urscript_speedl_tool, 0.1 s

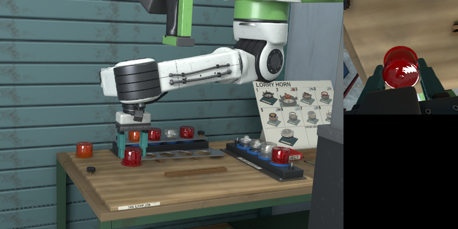R -100 403 1395, 0 100 0, 91 0 41, 57. Base. Camera 511, 1 20 98, 100 -5 0

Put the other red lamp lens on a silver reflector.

speedl(in_tool([0.042, 0.205, -0.067, 0.00, 0.00, 0.00]), a=5)
rq_move(116)
set_base([0.000, 0.000, 0.00])
